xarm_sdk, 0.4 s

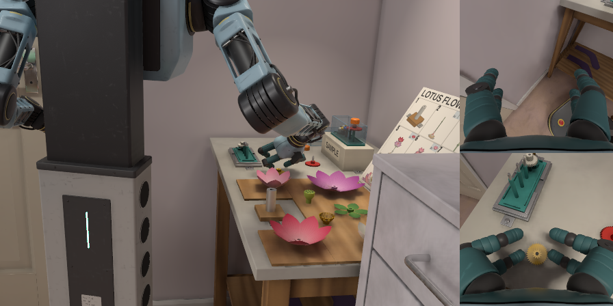R 294 -355 805, 56 43 -71, 60 -80 0, 32, tips 19 -24 109, 19 24 109, -19 24 109, -19 -25 109. L 314 230 807, 67 -47 -57, -57 -82 0, 112, tips 19 66 131, 19 -66 131, -19 -66 131, -19 66 131. Base. Camera -1006 -428 1218, 95 15 -29, 17 -99 4
right.set_servo_cartesian([293.8, -354.7, 805.1, 180.0, -45.0, 37.2])
right.set_gripper_position(245)
right.move_thumb(18.6, -24.1, 109.4)
right.move_index(18.6, 24.3, 109.3)
right.move_middle(-18.6, 24.4, 109.2)
right.move_ring(-18.6, -24.7, 109.3)
left.set_servo_cartesian([314.1, 229.9, 807.2, -179.8, -55.0, -34.8])
left.set_gripper_position(850)
left.move_thumb(18.6, 66.1, 131.0)
left.move_index(18.6, -66.1, 131.0)
left.move_middle(-18.6, -66.1, 131.0)
left.move_ring(-18.6, 66.2, 131.0)
base.move(0.0, 0.0, 0.0)

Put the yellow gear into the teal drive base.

right.set_servo_cartesian([294.3, -355.4, 794.9, 179.9, -45.0, 37.2])
right.move_index(18.6, 24.4, 109.2)
right.move_middle(-18.6, 24.5, 109.1)
left.set_servo_cartesian([314.0, 229.9, 807.2, -179.9, -54.9, -34.8])
